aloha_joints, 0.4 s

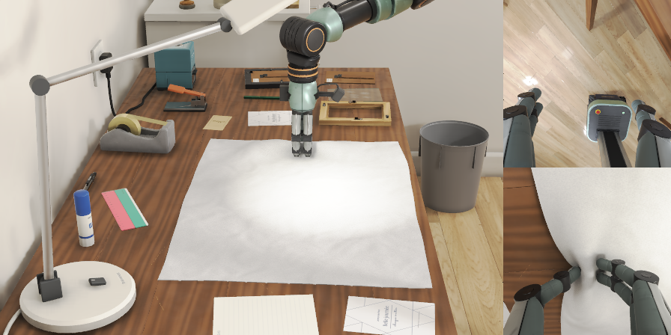R joints -6 49 86 50 -81 -47, 389 -519 734, 0 0 -100, 72 69 0, 22, tips 0 -18 141, 12 21 143, -12 21 143. L joints 26 0 85 0 -111 90, 545 238 818, 0 0 -100, 0 -100 0, 126, tips 0 75 145, 12 -74 147, -12 -74 147. Torso joints 695. Camera 1500 615 1429, -59 -69 -42, -75 66 -2
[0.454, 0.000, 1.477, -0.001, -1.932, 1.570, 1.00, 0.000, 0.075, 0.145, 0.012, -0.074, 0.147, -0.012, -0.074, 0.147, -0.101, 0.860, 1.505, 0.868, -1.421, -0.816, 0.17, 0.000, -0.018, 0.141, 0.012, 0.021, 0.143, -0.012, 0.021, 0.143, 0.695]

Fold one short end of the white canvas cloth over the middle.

[0.453, -0.002, 1.479, -0.003, -1.933, 1.570, 1.00, 0.000, 0.075, 0.145, 0.012, -0.074, 0.147, -0.012, -0.074, 0.147, -0.050, 0.799, 1.482, 0.808, -1.452, -0.829, 0.00, 0.000, -0.008, 0.140, 0.012, 0.009, 0.143, -0.012, 0.009, 0.143, 0.695]
